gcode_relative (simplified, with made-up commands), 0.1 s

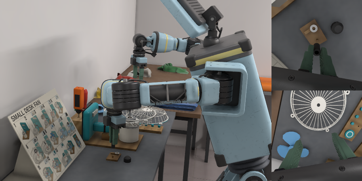R 470 -469 230, 0 0 -100, -59 80 0, 64. L 456 117 86, 0 0 -100, -71 71 0, 15. Base. Camera 86 1653 734, 18 -95 -26, -98 -19 5

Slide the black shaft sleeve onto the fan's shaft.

T2 G91 G1 X-1.0 Y-9.4 Z19.9 A0.0 B0.0 C0.0 S6.9
